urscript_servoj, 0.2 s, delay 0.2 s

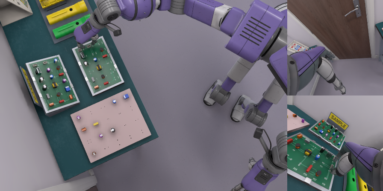R joints 9 57 59 86 56 -74 0, 351 -691 832, 4 -2 -100, 83 -56 4, 14, tips 15 27 125, 15 67 126, 7 45 69, -10 41 62. L joints 123 22 -59 113 60 -115 75, 502 19 1020, 0 0 -100, -100 0 0, 96, tips 15 12 123, 21 -106 124, 4 -106 125, -13 -107 122. Torso joints 300. Base. Camera 639 -280 2048, -18 -9 -98, -53 85 2
servoj([0.1618, 0.9945, 1.0213, 1.5071, 0.9733, -1.2834, -0.0004]) # right
rq_move(219) # right
set_thumb([0.015, 0.027, 0.125]) # right
set_index([0.015, 0.067, 0.126]) # right
set_middle([0.007, 0.045, 0.069]) # right
set_ring([-0.010, 0.041, 0.062]) # right
servoj([2.1429, 0.3783, -1.0222, 1.9741, 1.0525, -2.0094, 1.3011]) # left
rq_move(0) # left
set_thumb([0.015, 0.012, 0.123]) # left
set_index([0.021, -0.106, 0.124]) # left
set_middle([0.004, -0.106, 0.125]) # left
set_ring([-0.013, -0.107, 0.122]) # left
set_torso([0.300])
set_base([0.000, 0.000, 0.0000])

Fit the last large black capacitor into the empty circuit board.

servoj([0.2062, 1.0509, 0.9075, 1.6130, 1.0467, -1.3050, 0.0287]) # right
set_middle([0.006, 0.044, 0.072]) # right
set_ring([-0.010, 0.040, 0.065]) # right
